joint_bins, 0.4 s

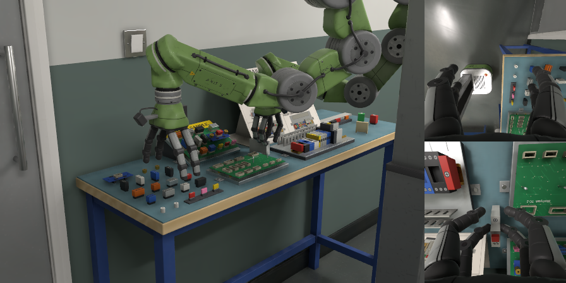R joints -21 3 20 84 129 134 61, 470 -57 61, 2 -2 -100, 1 100 -2, 32, tips 18 -24 147, 18 24 147, -18 15 147, -18 -14 148. L joints 58 -23 71 66 119 150 -122, 280 519 163, 0 0 -100, 100 -4 0, 126, tips 18 74 147, 18 -74 147, -18 -74 147, -18 74 147. Torso joints 831. Base. Camera -567 1185 545, 69 -66 -29, -69 -72 -1

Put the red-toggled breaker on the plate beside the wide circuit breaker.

125 125 125 133 130 117 137 65 128 128 128 128 128 128 128 128 128 128 128 128 128 128 128 128 128 128 128 255 128 128 128 128 128 128 128 128 128 128 128 128 128 128 128 128
